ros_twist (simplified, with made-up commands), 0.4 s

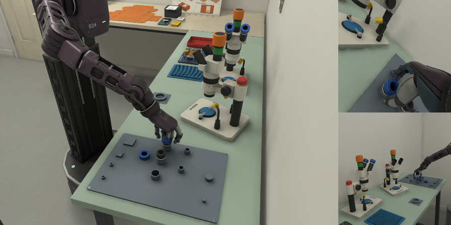R 638 -198 54, -2 0 -100, 93 35 -2, 46, tips 13 10 104, 20 69 105, 5 69 105, -8 34 55, -18 33 50. Base. Camera 1045 -743 651, -48 65 -59, 81 59 0

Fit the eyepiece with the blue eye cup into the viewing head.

twist: {linear: {x: 0.000, y: 0.000, z: 0.000}, angular: {x: 0.00, y: 0.00, z: 0.00}}
gripper: {position: 0.037}
thumb: {thumb_x: 0.000, thumb_y: 0.012, thumb_z: 0.001}
index: {index_x: 0.000, index_y: -0.015, index_z: 0.000}
middle: {middle_x: 0.000, middle_y: -0.009, middle_z: 0.000}
ring: {ring_x: 0.000, ring_y: 0.000, ring_z: 0.000}
little: {little_x: 0.000, little_y: 0.000, little_z: 0.000}
cmd_vel: {linear: {x: 0.000, y: 0.000}, angular: {z: 0.000}}
